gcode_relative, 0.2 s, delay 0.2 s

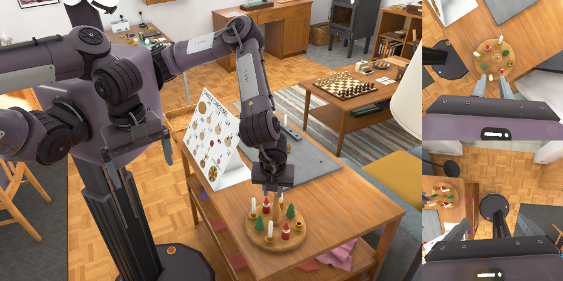R 292 -166 1242, 0 0 -100, -50 -87 0, 110. L 499 102 1009, -6 25 -97, 97 25 1, 28. Base. Camera 690 -514 1651, -43 70 -57, 88 47 -9

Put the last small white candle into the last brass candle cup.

T1 G91 G1 X0.2 Y0.4 Z0.0
T2 G91 G1 X-10.1 Y46.6 Z-3.6
